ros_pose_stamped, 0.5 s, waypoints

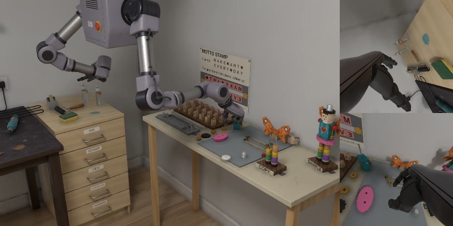R 400 -356 923, 4 25 -97, 94 -34 -5, 21, tips 15 21 124, 23 71 126, 5 43 74, -11 40 66, -27 38 60. L 23 484 1012, -69 59 -42, -71 -66 24, 96, tips 15 12 123, 26 -105 124, 5 -106 125, -16 -106 122, -40 -102 103. Base. Camera -752 -1592 1643, 51 78 -37, 83 -56 -3
right_pose: {position: {x: 0.4000, y: -0.3559, z: 0.9226}, orientation: {x: -0.813, y: -0.568, z: -0.091, w: 0.093}}
right_gripper: {position: 0.0213}
right_thumb: {thumb_x: 0.0148, thumb_y: 0.0212, thumb_z: 0.1241}
right_index: {index_x: 0.0227, index_y: 0.0715, index_z: 0.1257}
right_middle: {middle_x: 0.0050, middle_y: 0.0434, middle_z: 0.0740}
right_ring: {ring_x: -0.0113, ring_y: 0.0401, ring_z: 0.0660}
right_little: {little_x: -0.0270, little_y: 0.0375, little_z: 0.0597}
left_pose: {position: {x: 0.0227, y: 0.4837, z: 1.0123}, orientation: {x: -0.744, y: 0.397, z: 0.525, w: 0.118}}
left_gripper: {position: 0.0960}
left_thumb: {thumb_x: 0.0150, thumb_y: 0.0120, thumb_z: 0.1231}
left_index: {index_x: 0.0259, index_y: -0.1054, index_z: 0.1244}
left_middle: {middle_x: 0.0050, middle_y: -0.1062, middle_z: 0.1253}
left_ring: {ring_x: -0.0161, ring_y: -0.1063, ring_z: 0.1217}
left_little: {little_x: -0.0397, little_y: -0.1020, little_z: 0.1032}
base: {forward: 0.0000, left: 0.0000, turn_left: 0.000}

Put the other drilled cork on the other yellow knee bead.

right_pose: {position: {x: 0.3254, y: -0.2112, z: 0.8538}, orientation: {x: -0.692, y: -0.710, z: -0.074, w: 0.109}}
right_gripper: {position: 0.0218}
right_thumb: {thumb_x: 0.0149, thumb_y: 0.0211, thumb_z: 0.1241}
right_index: {index_x: 0.0230, index_y: 0.0715, index_z: 0.1257}
right_middle: {middle_x: 0.0050, middle_y: 0.0439, middle_z: 0.0738}
right_ring: {ring_x: -0.0116, ring_y: 0.0406, ring_z: 0.0655}
right_little: {little_x: -0.0273, little_y: 0.0375, little_z: 0.0598}
left_pose: {position: {x: 0.0227, y: 0.4836, z: 1.0119}, orientation: {x: -0.744, y: 0.397, z: 0.524, w: 0.117}}
base: {forward: 0.0000, left: 0.0001, turn_left: 0.000}
